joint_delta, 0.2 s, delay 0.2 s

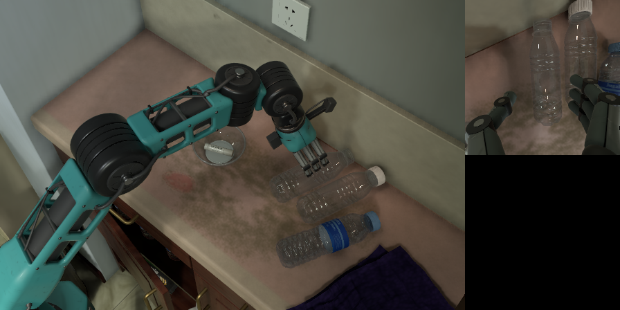R joints 61 40 62 14 61 82, 294 -581 1106, 3 -29 -95, -91 -40 9, 67, tips 0 -41 122, 19 40 123, 0 40 123, -19 40 123. Camera -350 -408 2071, 56 -2 -83, -7 -100 -2

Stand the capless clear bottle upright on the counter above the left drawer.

R505567426521567475501t500500500i500501500m500501500r500501500
